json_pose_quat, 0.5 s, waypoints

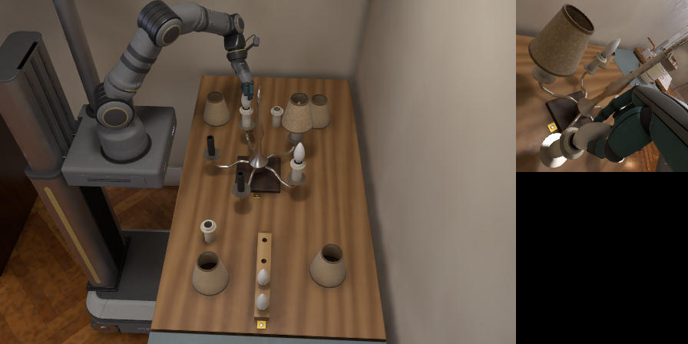R 411 207 229, 1 0 -100, 34 -94 0, 11, tips 7 21 104, 16 53 105, 5 37 53. Base. Camera 481 -927 1165, -2 65 -76, 100 4 1
{"arm": {"position": [0.411, 0.207, 0.229], "rotation": [0.000, 0.985, 0.174, 0.006], "gripper": 0.011, "thumb": [0.007, 0.021, 0.104], "index": [0.016, 0.053, 0.105], "middle": [0.005, 0.037, 0.053]}, "base": [0.000, 0.000, 0.000]}

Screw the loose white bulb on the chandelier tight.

{"arm": {"position": [0.408, 0.206, 0.228], "rotation": [0.000, 0.991, 0.131, 0.001], "gripper": 0.000, "thumb": [0.022, 0.047, 0.095], "index": [0.016, 0.031, 0.095], "middle": [0.005, 0.038, 0.053]}}
